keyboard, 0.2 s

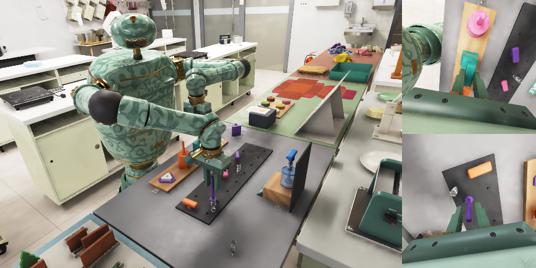R 12 539 676, 0 100 0, -77 0 64, 28. L -33 477 977, 1 100 0, 81 0 -59, 20. Base. Camera 616, -2 46 89, 100 5 0

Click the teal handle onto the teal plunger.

R> f5 L> f8 x19
